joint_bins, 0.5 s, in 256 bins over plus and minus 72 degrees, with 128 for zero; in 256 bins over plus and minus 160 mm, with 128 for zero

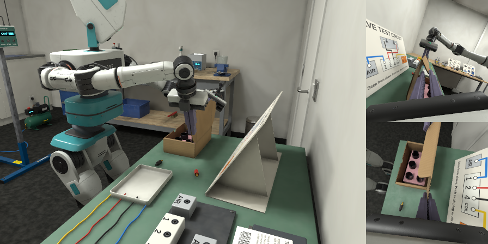R joints 94 24 -83 47 -74 90 -65, 620 -159 135, 0 36 -93, 100 0 0, 2. L joints 55 24 -35 47 -49 84 -59, 596 76 157, 0 -100 0, -88 0 47, 14. Torso joints 336. Base. Camera 913 -985 479, -35 87 -33, 93 37 0

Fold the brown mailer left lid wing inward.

128 128 128 128 128 128 128 1 144 135 120 125 117 139 130 92 128 128 128 128
